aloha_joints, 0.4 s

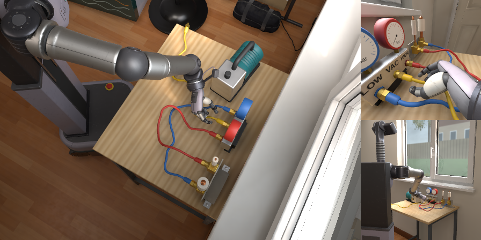R joints 86 24 41 70 59 81 28, 568 -304 60, 64 -39 -66, -56 -83 -5, 18, tips 13 18 104, 13 61 105, 5 37 62, -8 34 55. Torso joints 813. Base. Camera 441 -689 1101, 1 35 -94, 100 -9 -2
[1.498, 0.421, 0.717, 1.225, 1.032, 1.411, 0.496, 0.23, 0.013, 0.018, 0.104, 0.013, 0.061, 0.105, 0.005, 0.037, 0.062, -0.008, 0.034, 0.055, 0.813, 0.000, 0.000, 0.000]

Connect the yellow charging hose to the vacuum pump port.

[1.642, 0.511, 0.716, 1.539, 0.945, 1.476, 0.507, 0.21, 0.013, 0.019, 0.104, 0.013, 0.061, 0.105, 0.005, 0.037, 0.063, -0.008, 0.034, 0.055, 0.816, 0.000, 0.000, 0.000]
